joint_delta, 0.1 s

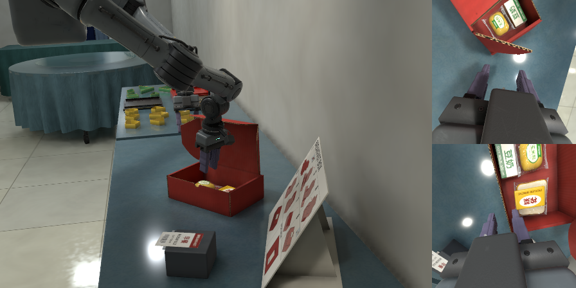R joints 50 20 -82 74 -68 -22 11, 414 -55 938, -10 17 -98, 84 54 1, 32. L joints 73 53 -117 94 -38 6 32, 410 255 982, -4 -38 -93, -99 11 0, 55. Torso joints 668. Base. Camera 107 -1515 1479, 21 93 -30, 97 -24 -4

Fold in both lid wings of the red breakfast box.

R494461454457528435484500 L509491524463482520537500 B500500500
